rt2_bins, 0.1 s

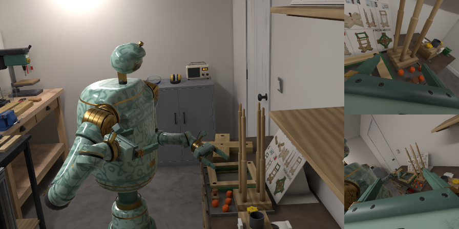R 285 -362 488, 36 93 -7, 90 -37 -23, 110. L 424 172 172, 88 -31 -36, -33 -94 0, 110. Base. Camera 777 -1365 911, -34 89 -30, 94 33 -7

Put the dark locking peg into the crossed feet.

0 128 128 128 128 128 128 0 125 122 123 130 133 124 93 128 128 128
